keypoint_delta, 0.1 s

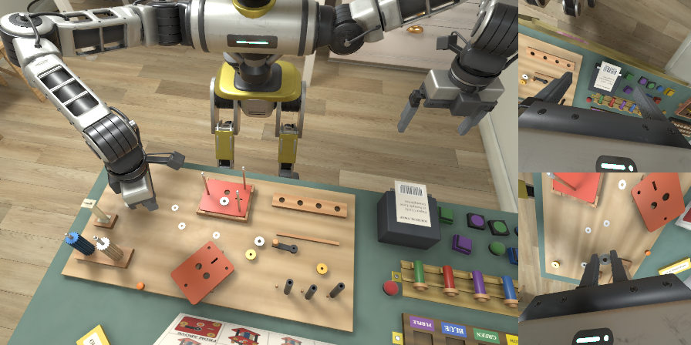R -233 588 304, 0 100 -1, 34 -1 -94, 21. L 347 471 407, 0 100 0, 100 0 -6, 110. Base. Camera 742, 0 84 54, 100 0 0

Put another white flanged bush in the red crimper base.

R545476525502500490498500512 L500500500 B500500500
